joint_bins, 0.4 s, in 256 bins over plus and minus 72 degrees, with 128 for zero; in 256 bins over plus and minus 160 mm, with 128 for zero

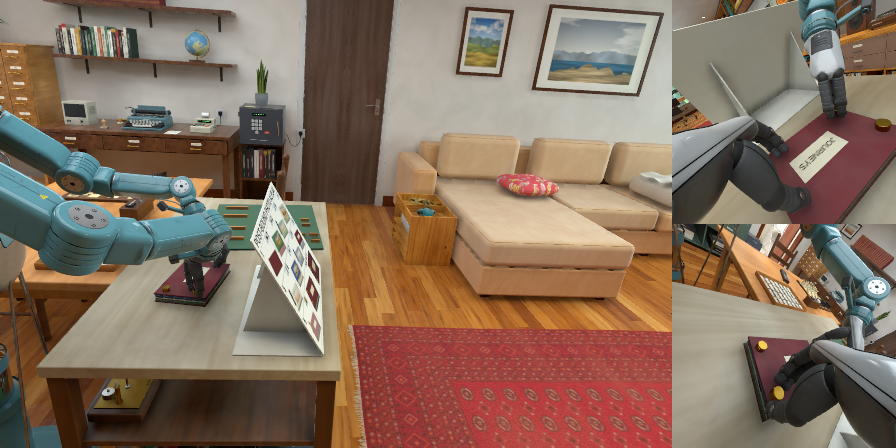R joints 58 33 -69 68 97 -62 -71, 494 -151 842, 0 0 -100, -3 100 0, 26, tips 15 26 124, 24 67 126, 6 67 126. L joints 49 2 -36 48 63 -58 -30, 552 -7 842, -21 -27 -94, -66 74 -6, 59, tips 18 -10 124, 21 -83 125, 5 -84 125. Torso joints 359. Base. Camera 293 -1109 1388, 49 79 -36, 86 -51 6

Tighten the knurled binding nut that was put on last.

128 128 128 128 128 128 128 41 128 132 128 128 123 128 128 123 128 128 128 128 128 128 128 128 156 128 128 128 128 128 128 128 128 128 128 128 128 128
